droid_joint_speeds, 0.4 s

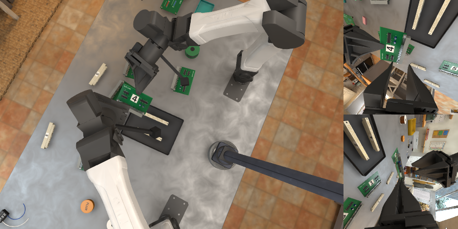R joints 20 -4 131 -1 40 49, 334 -41 153, 23 90 -38, -11 41 91, 1. L joints 36 3 94 51 85 43, 344 36 175, 37 -39 -85, -1 91 -42, 38. Camera 164 73 866, 7 -14 -99, -88 -47 0

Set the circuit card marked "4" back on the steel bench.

[0.00, 0.00, 0.00, 0.00, 0.00, 0.00, 1.00, 0.12, -0.03, 0.28, -0.26, 0.07, 0.04, 0.56]
